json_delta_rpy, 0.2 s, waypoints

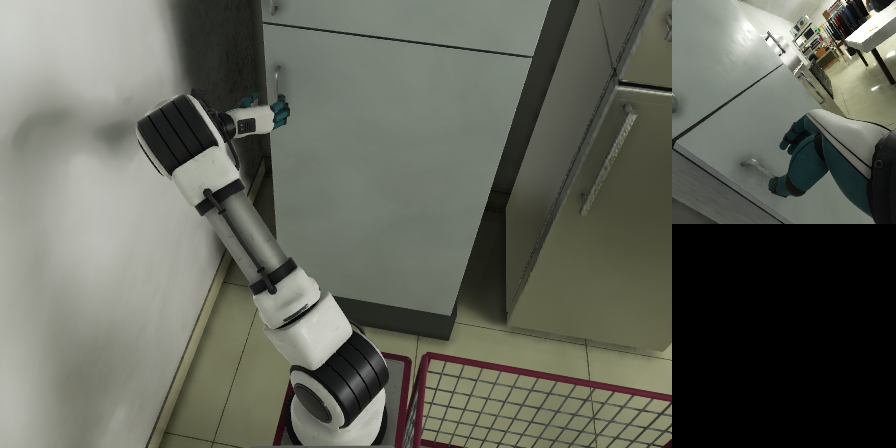R 559 -753 1037, 0 -98 -21, -100 0 1, 45, tips 15 17 125, 21 77 125, 4 77 125, -12 78 122. Camera 223 334 1880, 10 -66 -75, -98 -18 3

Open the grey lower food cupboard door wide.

{"arm": {"position": {"x": -1.4, "y": -18.3, "z": -3.6}, "rotation": {"roll": 0.1, "pitch": 0.2, "yaw": 0.7}, "grip": 0.33, "thumb": {"thumb_x": 0.1, "thumb_y": 8.0, "thumb_z": 0.0}, "index": {"index_x": 0.0, "index_y": -7.6, "index_z": 0.0}, "middle": {"middle_x": 0.0, "middle_y": -6.4, "middle_z": 0.0}, "ring": {"ring_x": 0.0, "ring_y": -8.1, "ring_z": 0.0}}}
